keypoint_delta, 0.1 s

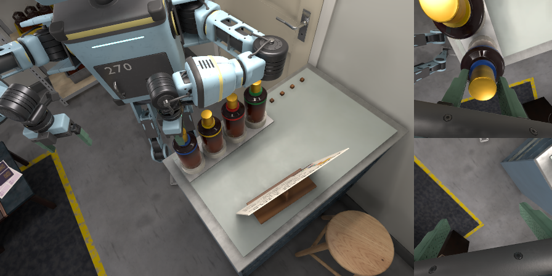R -515 624 388, 0 100 0, 99 0 13, 110. L -176 677 429, 0 100 0, 1 0 -100, 45. Base. Camera 910, -12 85 51, 99 14 0

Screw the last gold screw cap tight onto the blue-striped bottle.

R500500500 L500499500530499508470499493 B500500500
